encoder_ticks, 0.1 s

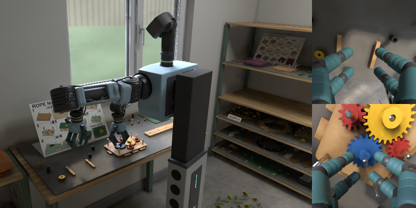R joints 69 5 -105 96 -113 77 74, 313 63 62, -2 -1 -100, -92 -39 2, 28, tips 18 -21 131, 19 23 131, -19 15 129, -19 -14 129. L joints 99 76 -124 124 -103 68 -40, 365 301 127, 0 0 -100, 0 -100 0, 33, tips 19 25 131, 19 -25 131, -19 -25 131, -19 25 131. Torso joints 763. Base. Camera -687 1075 820, 56 -76 -34, -79 -61 4
2828,2100,854,3137,767,2924,2886,28,18,-21,131,19,23,131,-19,15,129,-19,-14,129,3175,2908,634,3457,877,2818,1595,33,19,25,131,19,-25,131,-19,-25,131,-19,25,131,763,0,0,2048

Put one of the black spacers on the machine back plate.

2871,2211,906,3246,800,2953,2960,31,18,-23,130,19,24,131,-19,22,131,-19,-22,130,3175,2906,635,3458,876,2819,1597,34,19,25,131,19,-25,131,-19,-25,131,-19,26,131,764,0,0,2048
